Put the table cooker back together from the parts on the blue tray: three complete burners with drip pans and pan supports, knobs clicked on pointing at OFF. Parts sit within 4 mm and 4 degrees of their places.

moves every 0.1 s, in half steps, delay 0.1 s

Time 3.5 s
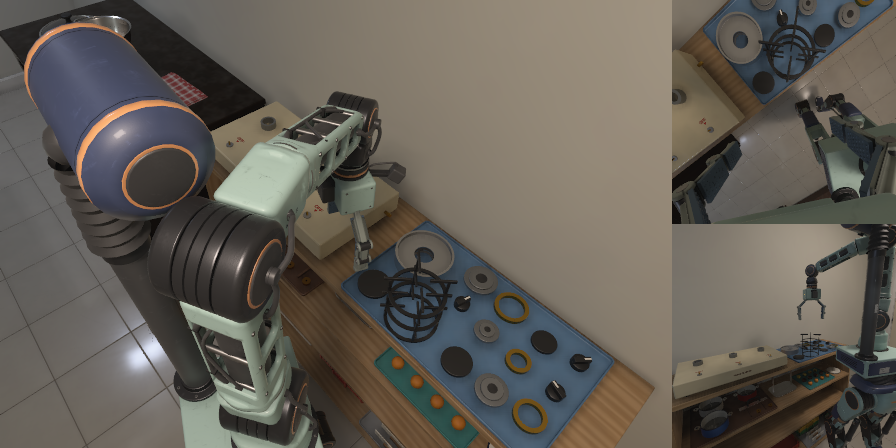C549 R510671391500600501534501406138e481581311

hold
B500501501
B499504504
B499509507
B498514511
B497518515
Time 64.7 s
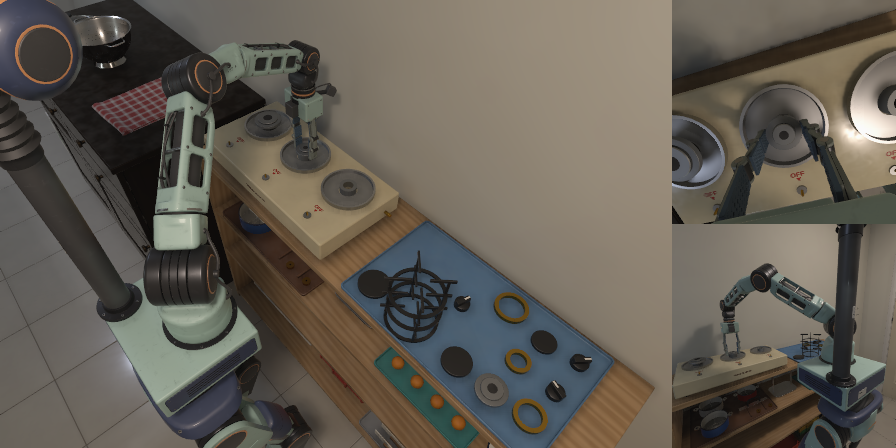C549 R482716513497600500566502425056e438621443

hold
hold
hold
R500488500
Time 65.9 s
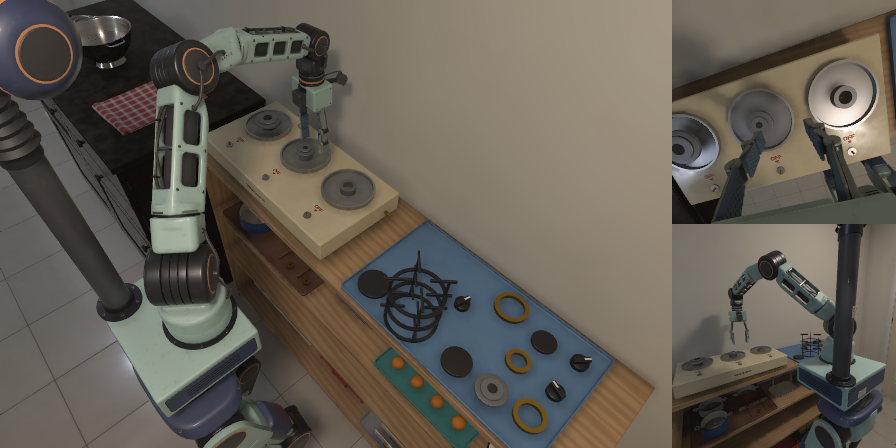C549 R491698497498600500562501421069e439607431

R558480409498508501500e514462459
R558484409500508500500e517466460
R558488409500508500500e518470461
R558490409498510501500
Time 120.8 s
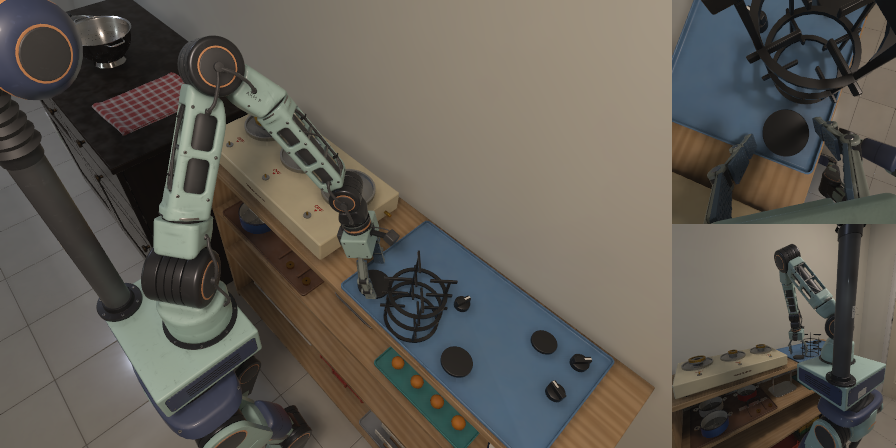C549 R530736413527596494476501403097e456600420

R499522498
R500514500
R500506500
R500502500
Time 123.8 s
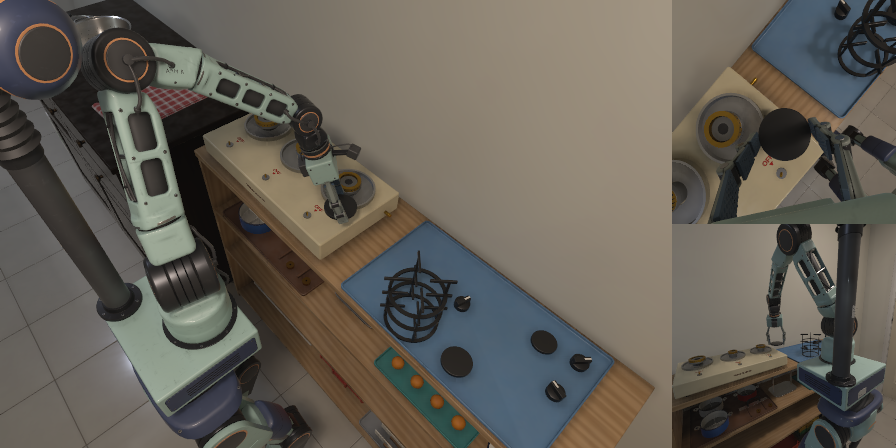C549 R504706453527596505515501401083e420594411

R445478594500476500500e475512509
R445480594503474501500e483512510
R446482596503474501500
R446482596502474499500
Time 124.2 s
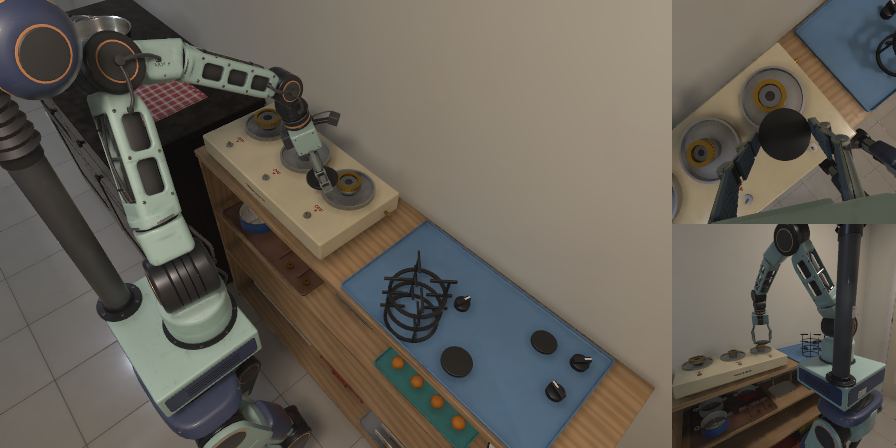C549 R492701474526596510534501406083e415597414

R448484595500474500500
R446486596501474502500
R446490596503476501500
R447490598503476501500e494528536
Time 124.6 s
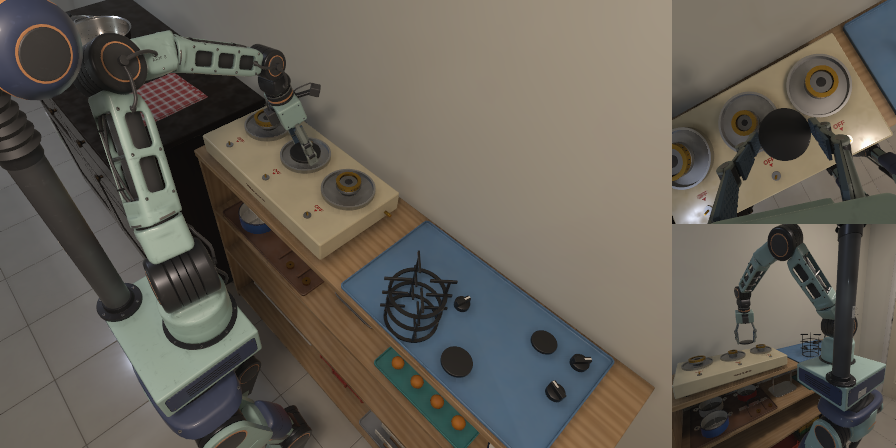C549 R481698492523596514549501413083e414600418

R448492595502476499500
R446494596502476499500
R446496596503476501500
R448500595501476502500
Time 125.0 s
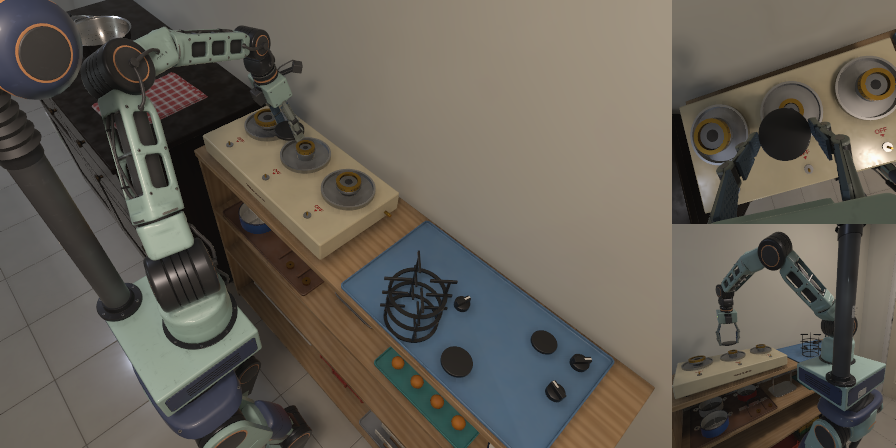C549 R468696516520596519566501425083e413609429

R447504598501478502500
R447510598503478501500e510562552
R452518589504480500500e508564549
R455526577502482499500e515560544
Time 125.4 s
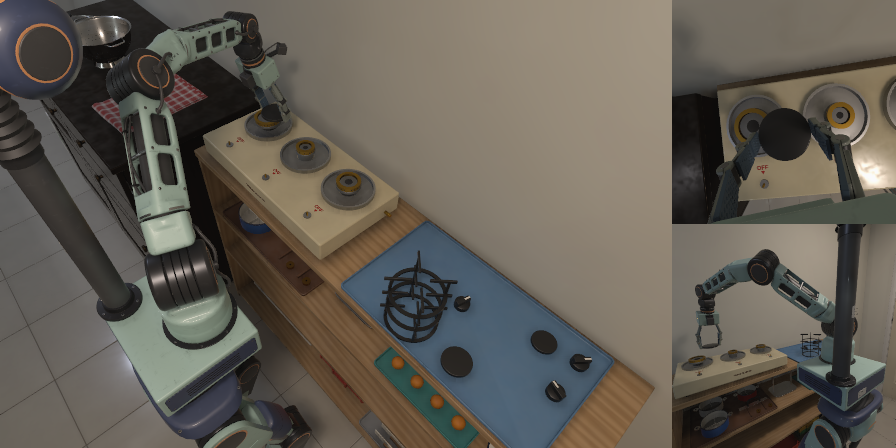C549 R456698537516596522578501437083e416623441

R470528555502488499500
R482526534503492501500
R492516517
R496510506
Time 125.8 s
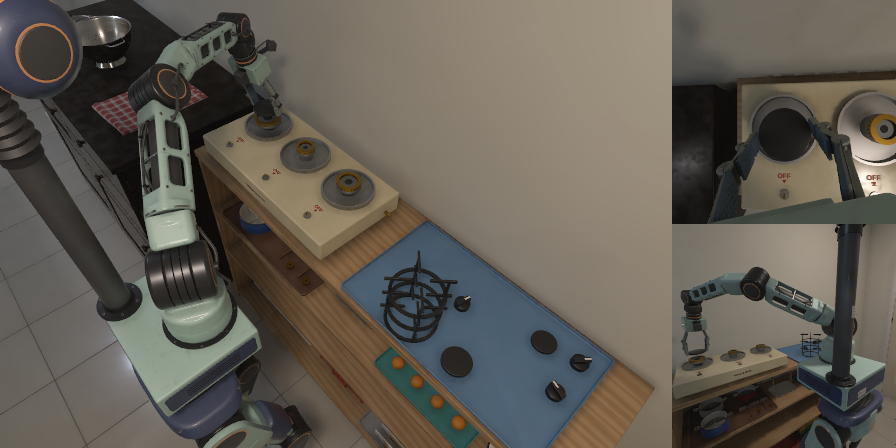C549 R450704547514596523582501443083e418630446

hold
R500500500500498500500
hold
hold
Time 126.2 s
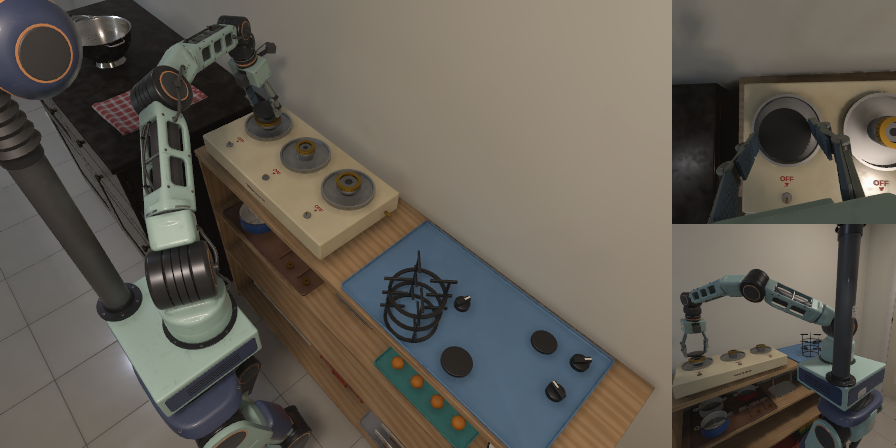C549 R450705548514596524583502444083e419631446

hold
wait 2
R500510500
R500522500
R502526499
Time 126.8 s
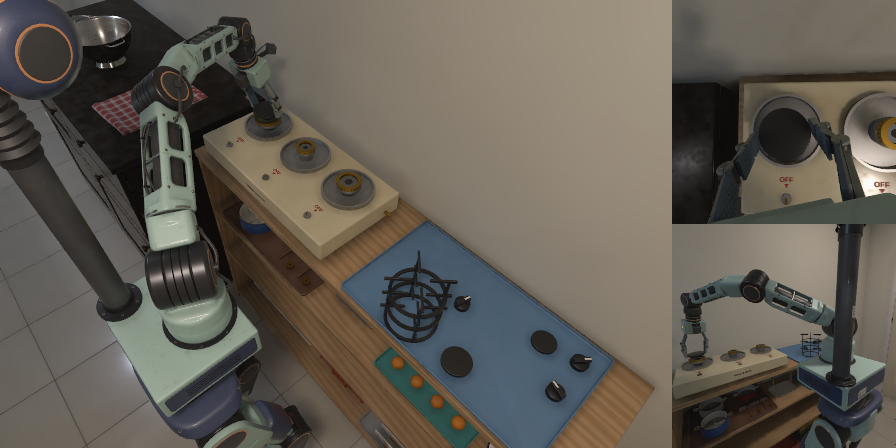C549 R450708548514596524583502445083e418632447

R501522497
R499512498
hold
hold
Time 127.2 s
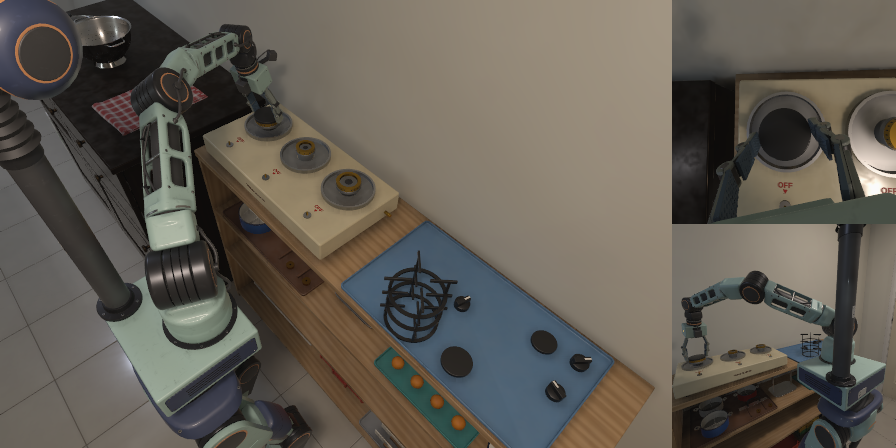C549 R450711548514596524583502445083e418633447

hold
R500502500500502500512
hold
R500500500
hold
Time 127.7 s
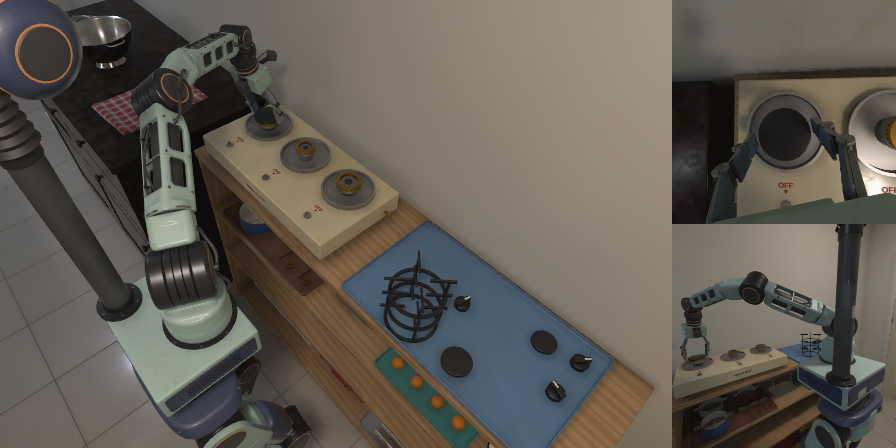C549 R450711548514596524583502444095e418633447

R500488500
R502470499
R511454491
R523452477
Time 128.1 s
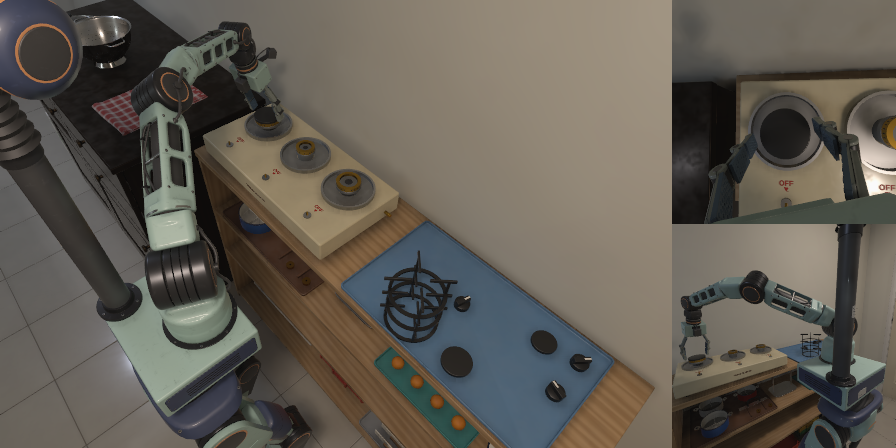C549 R450707548514596524583502444095e419630446

R539458459500502500500
R557462442e494444461
R569470428499504498500e497442458
R574480421499506498500e507440456
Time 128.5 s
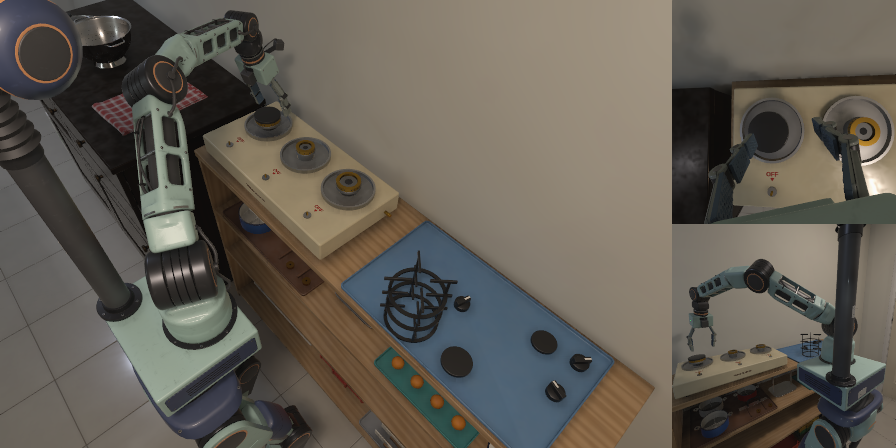C549 R458699540514596524582502443095e418621441

R574488419e511444456
R575492418500504500500e514450459
R574496419499504498500
R574498419499504498500
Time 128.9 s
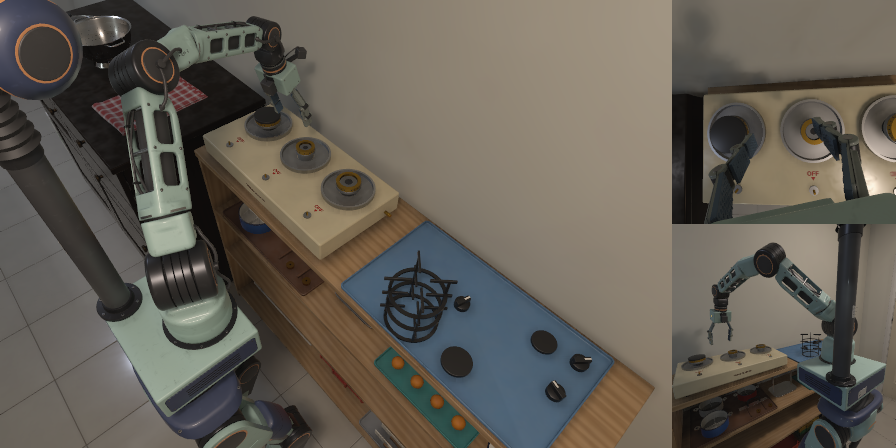C549 R477695520516596525580502440095e422606429

R574500419499506498500
R575502418499506498500
R574504419499504498500e526474471
R574506419500504500500e527478473
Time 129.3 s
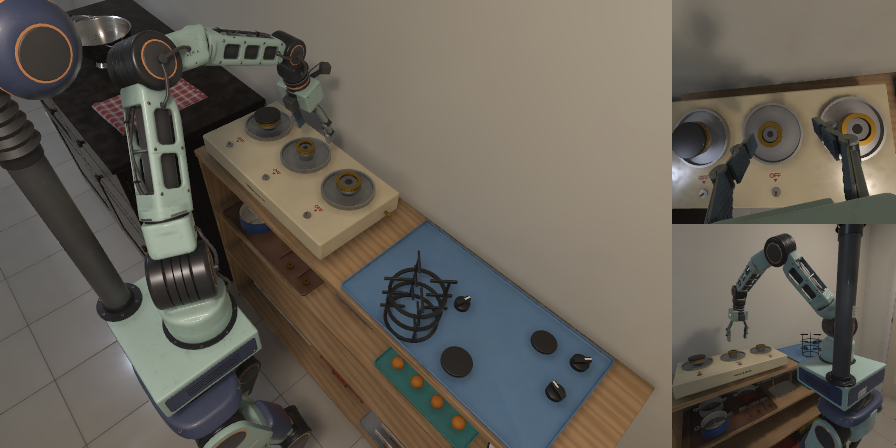C549 R491695505518595525578502438095e427600423

R575508418500506500500
R576508420499506498500
R574508419499506498500
R575510418
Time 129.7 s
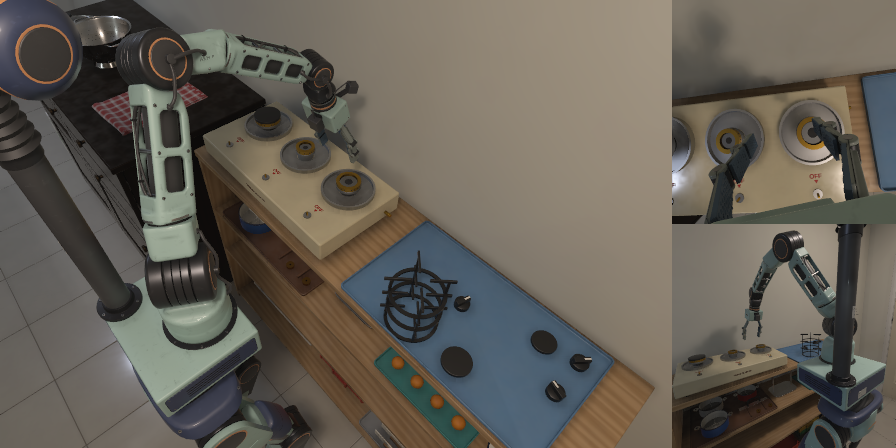C549 R508697487519595525576502435095e434595417

R576510420500504500500e537492486
R576512420500506500500
R574512421499506498500
R575512423501506497500
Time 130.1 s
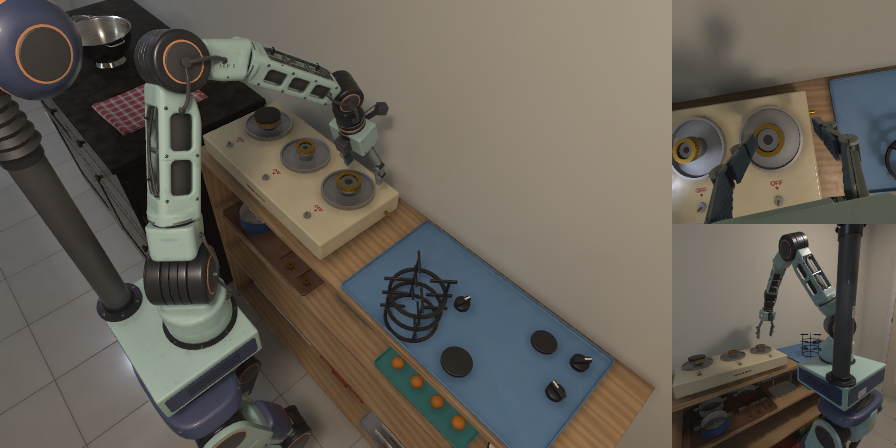C549 R527700468520595525573502432095e446593412

R575516423501506497500
R576516420e547506497
R575516423500504500500
R576516425500506500500
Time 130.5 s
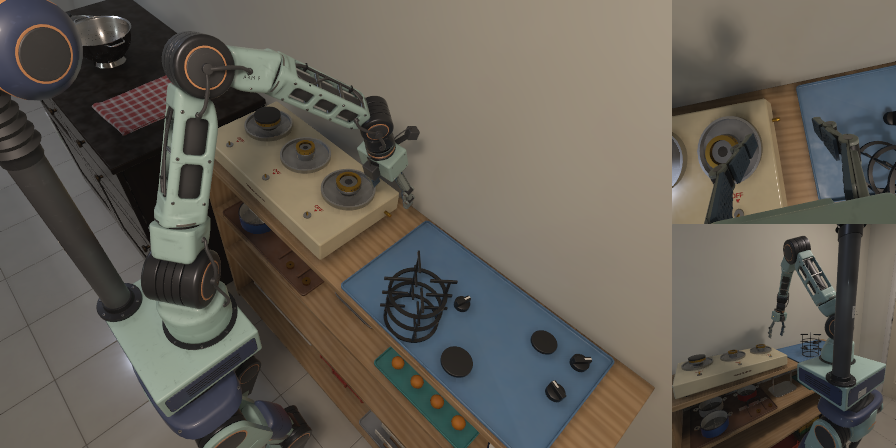C549 R542702453522594525571501430095e454593410

R577516422499506498500
R577518422501506497500
R578518424501506497500e559522496
R576520425e560526497
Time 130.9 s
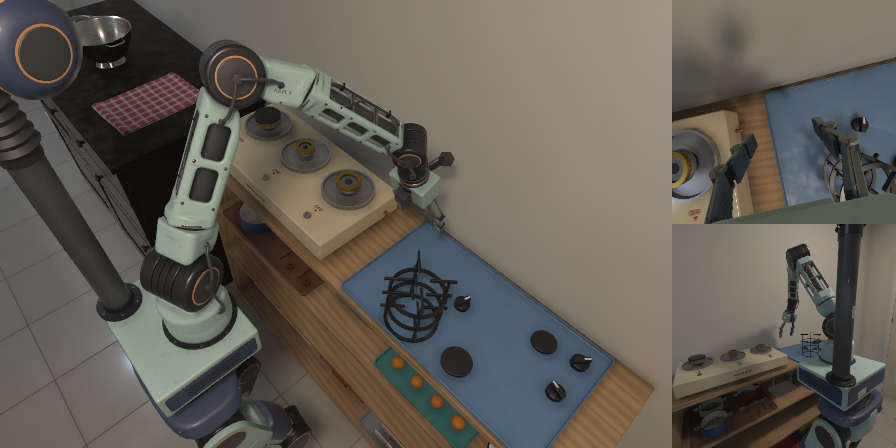C549 R561707434524594524568501427095e470598409

R577520427499504498500e564528491
R578520424501506497500e566530486
R576520425501506497500e566534482
R577520427501504497500e567538479
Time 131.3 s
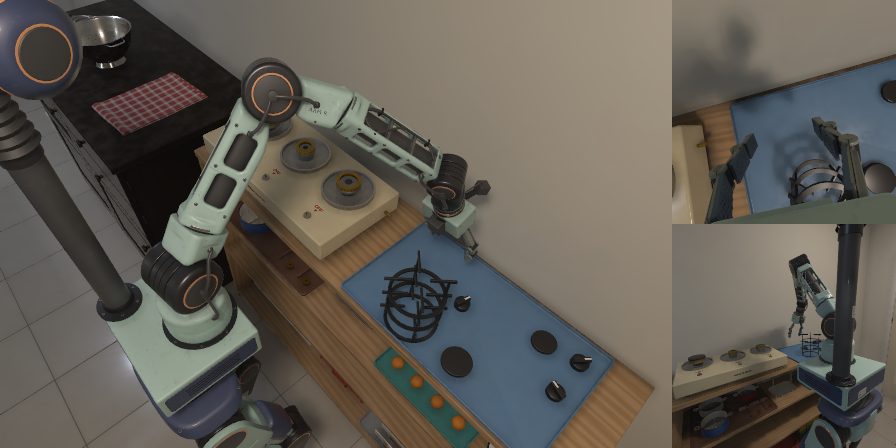C549 R578711417526594524566501424095e485605406

R579522426501504497500
R577522427501506497500
R577522427501506497476
R579524426
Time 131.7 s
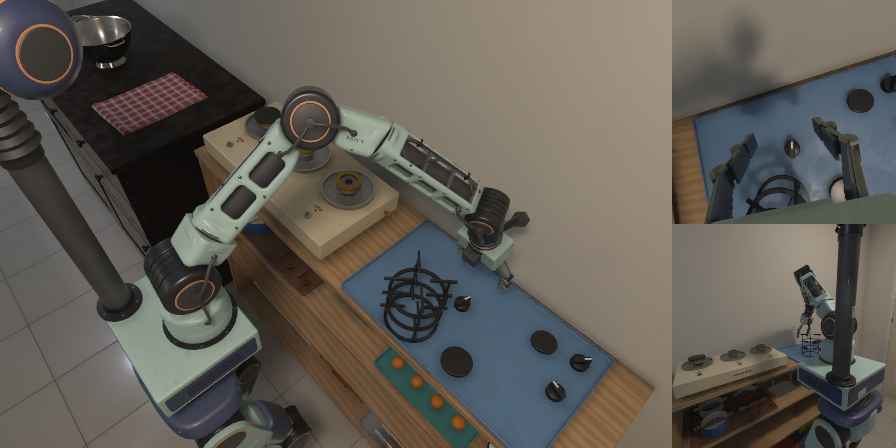C549 R595716401527593523563501422095e500615400

R579524426501504497500e564560461
R578524428501504497500
R575524432501504497500
R572524435501504497500
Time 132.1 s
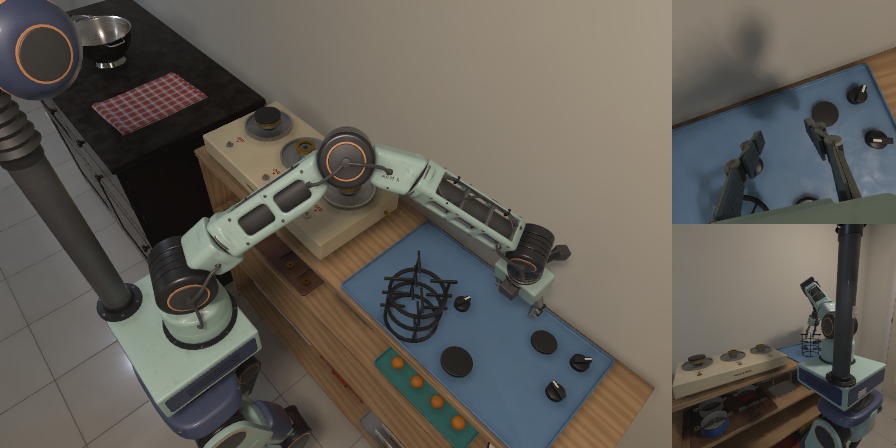C549 R611720387528593523561501421071e511625392

R560522447501504497500
R542516462
R527510477
R517506488
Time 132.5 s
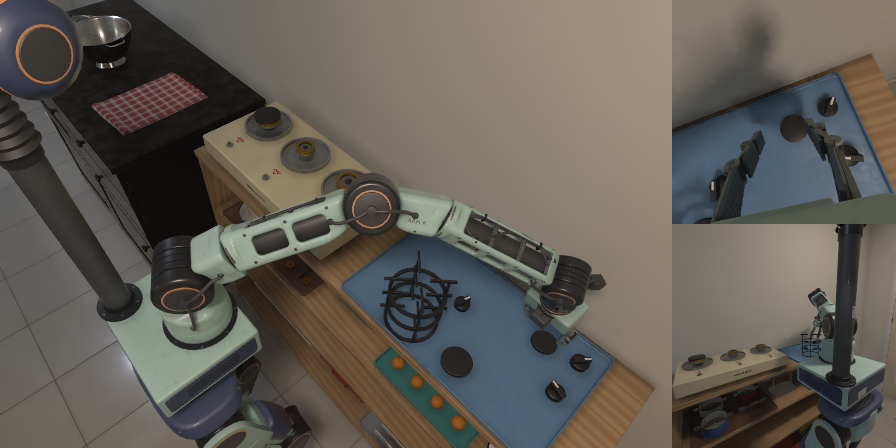C549 R624725374529593523559501420071e521641380

R508504494499502498500
hold
hold
hold
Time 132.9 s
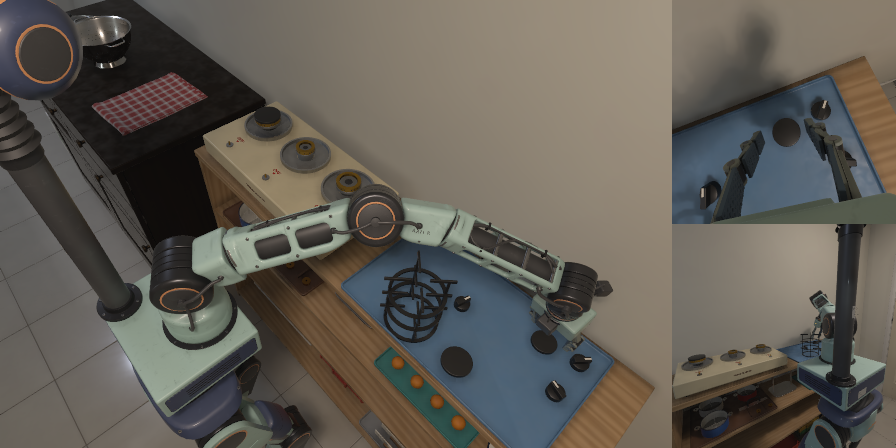C549 R626726373530593523559501419071e522642379

hold
hold
R500522500
R500544500
R500550500
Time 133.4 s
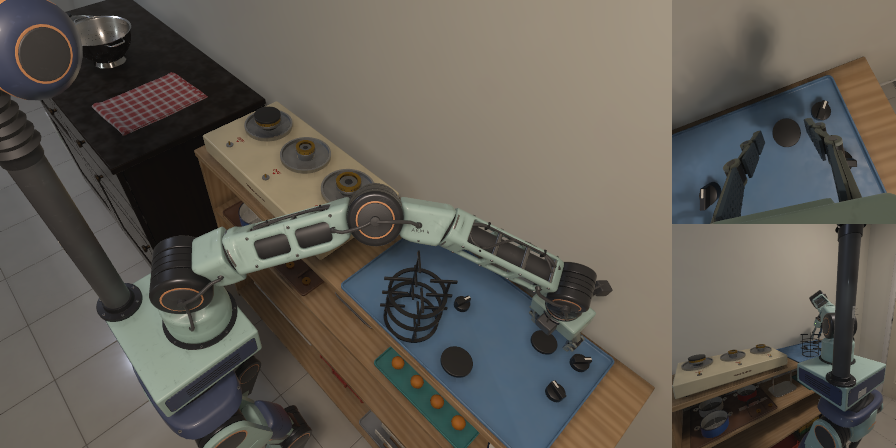C549 R626729373530593523559501419071e522644379

R500538500
R500526500
R498518501
R498510501
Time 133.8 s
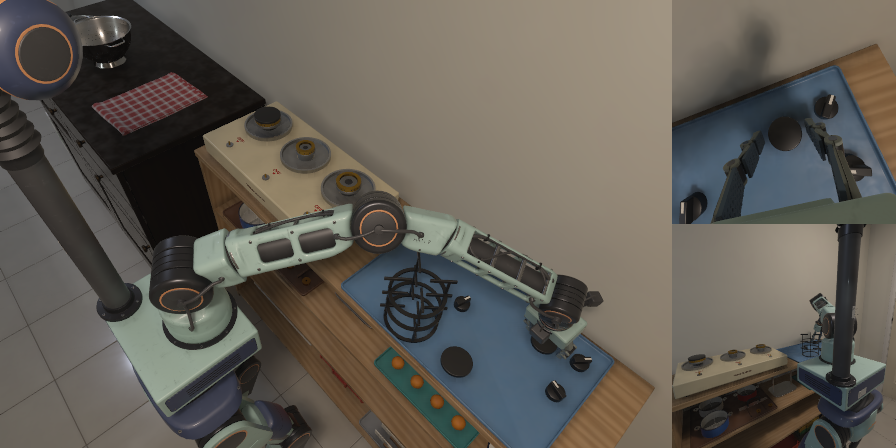C549 R626737373530593523559501419071e523647379

hold
hold
R500498500500498500460
R500498500500498500460
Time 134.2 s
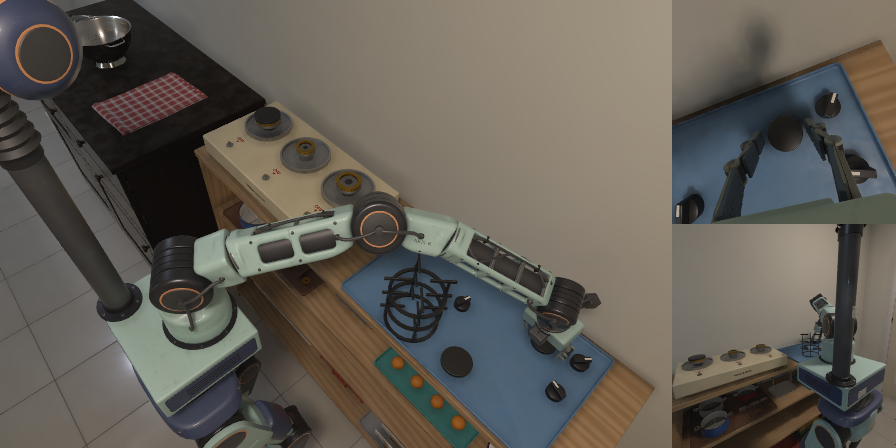C549 R626737373530593523559501419071e523647379

R502500499500500500460
R500500500500500500460
R500502500500500500490e501504506
R500502500500500500490
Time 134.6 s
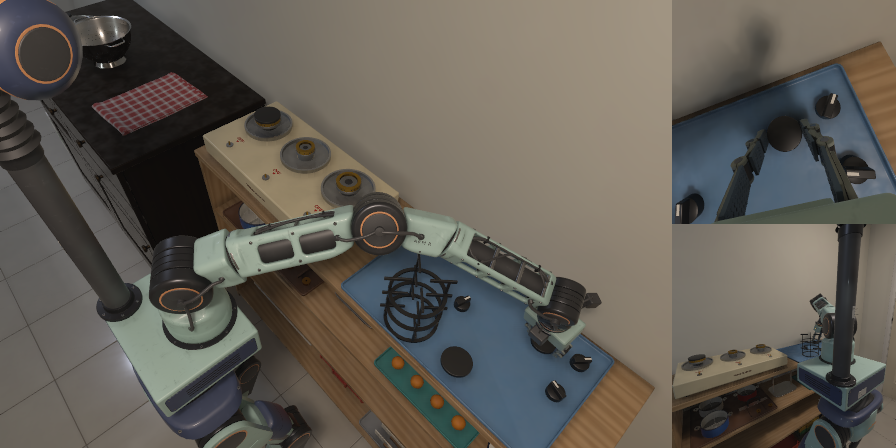C549 R626737373530593523559501419056e523647379

R500502500500500500490
hold
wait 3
R500486500
R499470503
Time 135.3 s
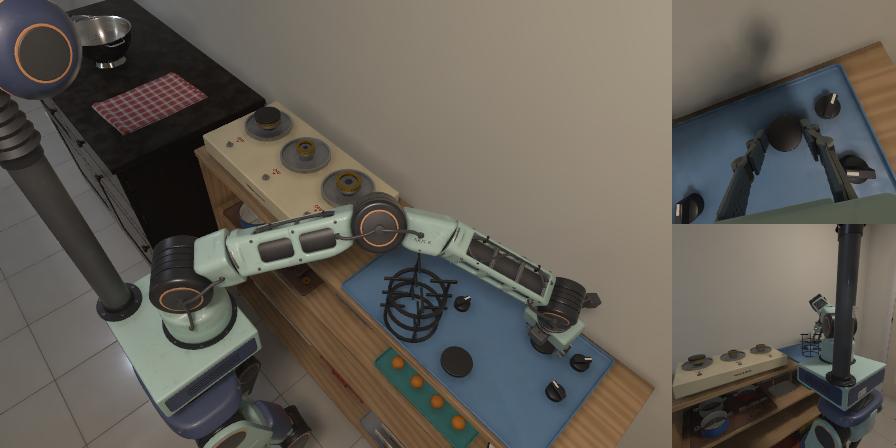C549 R626737373530593523559501419056e523647380

R490452511
R477446523
R461444541
R444448556
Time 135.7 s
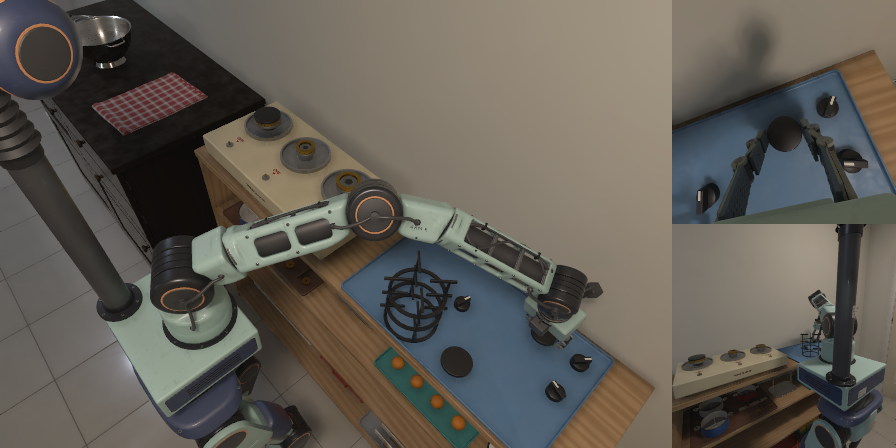C549 R622727377531592523559500419056e518635385

R431454566e445424559
R428460569499498503500e441434559
R429468571
R427474572
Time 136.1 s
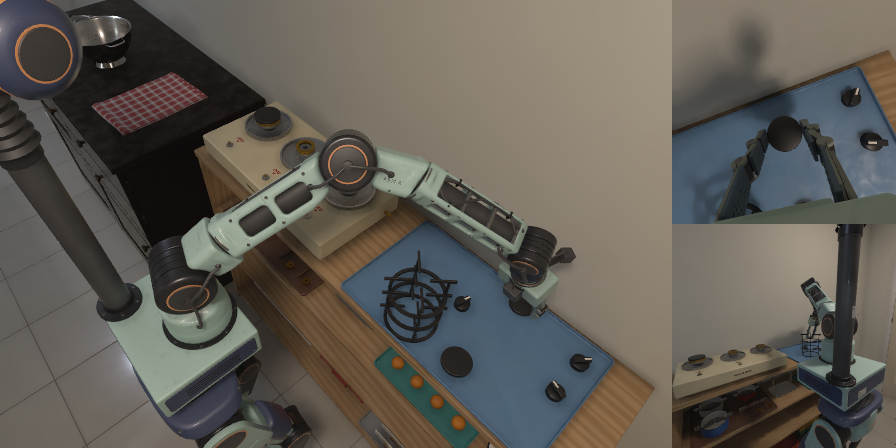C549 R609719389531592523559500420056e508623395

R425476573501498502500
R426476574
R428478574499498503500e435460535
R428480574e434464534
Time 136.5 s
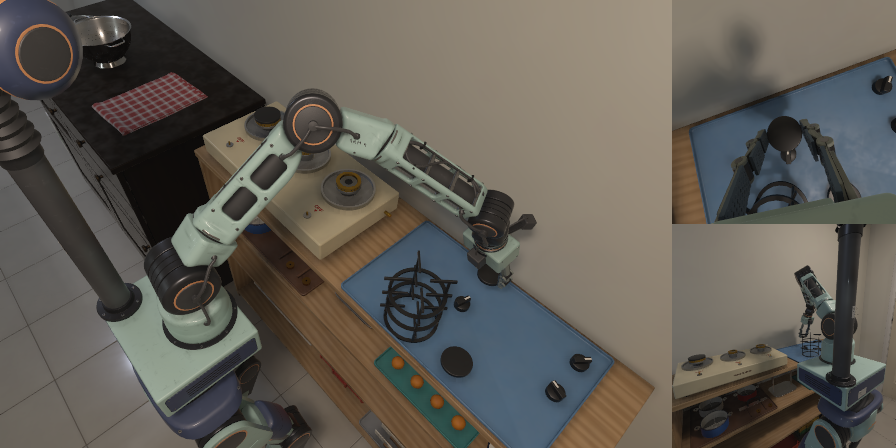C549 R593713406530592523560501420056e494610402

R426482574500498500500e433464526
R425482573e433466521
R425482573501498502500
R426482574
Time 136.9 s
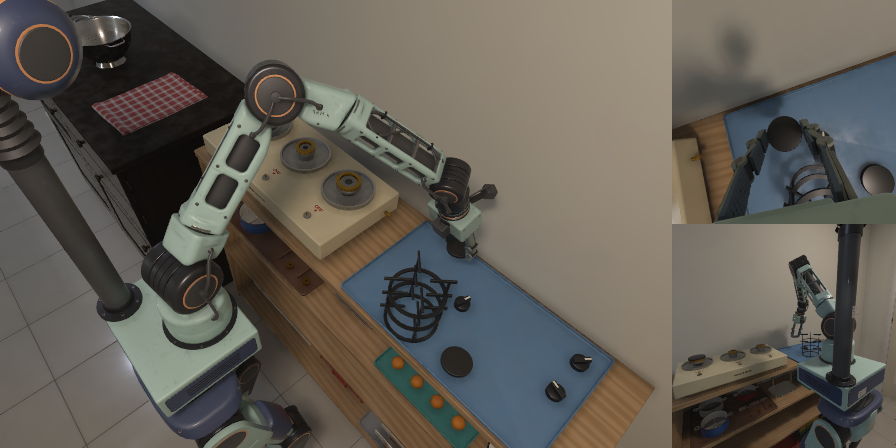C549 R576709422530593523561500421056e479602408

R424482575
R423482573500498500500
R425484573e437484510
R427484572501498502500e439490512
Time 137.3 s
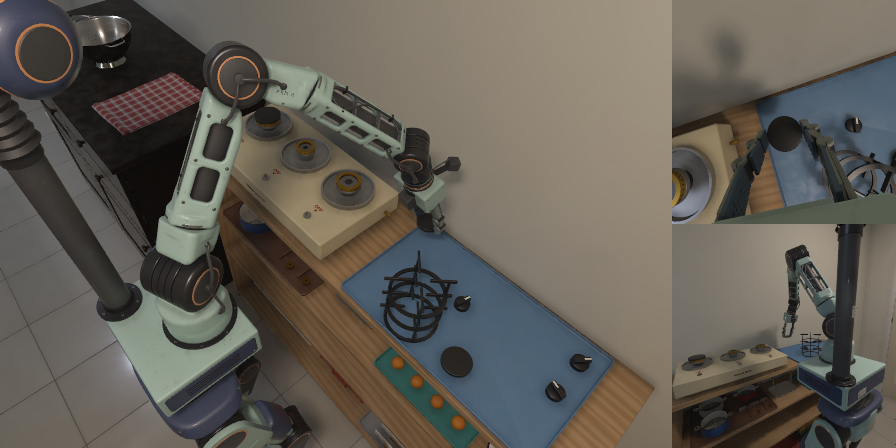C549 R557705440529593524562501422056e460595411

R426484574
R426482574500498500500
R425484573
R423486573500498500500
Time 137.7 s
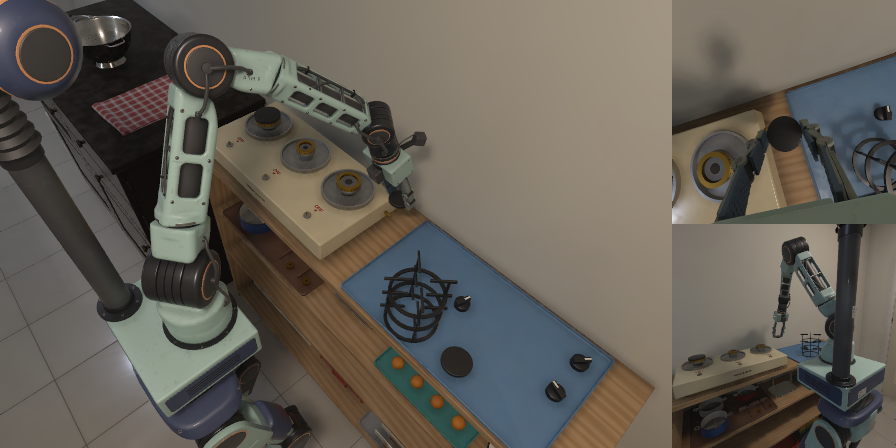C549 R540702456529593524563501422056e447593412

R424486575
R424486575501498502500e447504515
R426488574
R426488574500498500500
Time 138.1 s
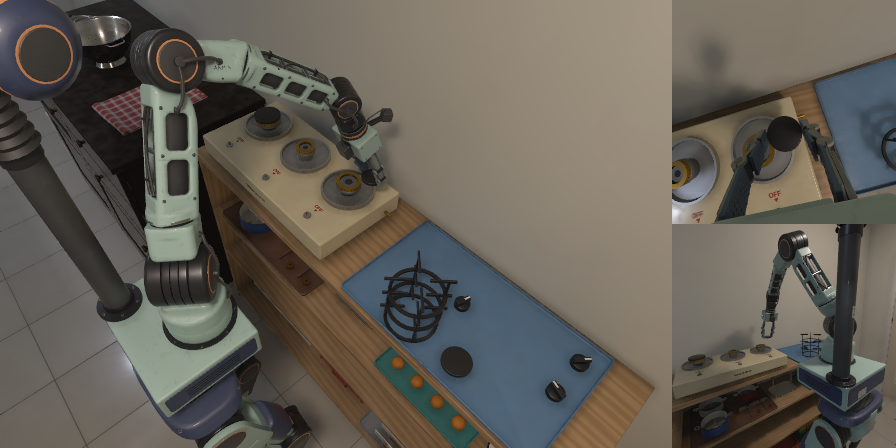C549 R523699472528593524563501423056e436594415

R425490573500498500500
R423492573
R424494575500498500500e454520520
R423496573e453524523
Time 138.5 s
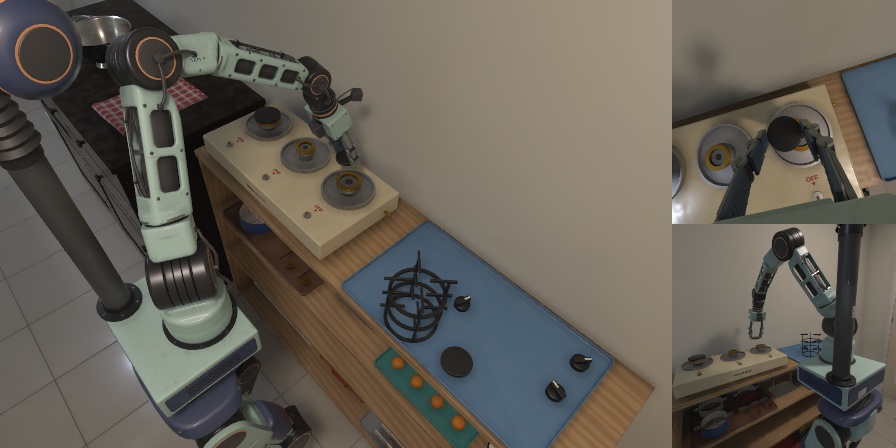C549 R506697488527593524564501423056e425598419

R423500573503498501500e458526523
R426508574503498501500
R430518568
R441524559500498500500
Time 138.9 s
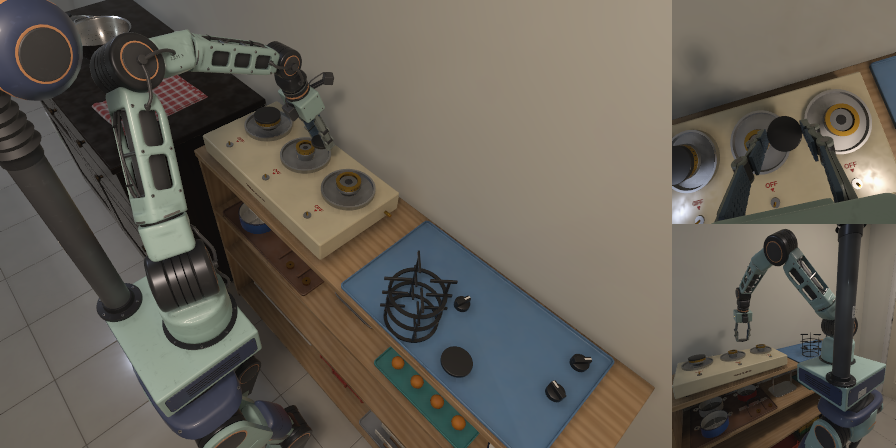C549 R491697502527593524565501424056e418602423

R457526541
R474524525
R488516512
R495512504
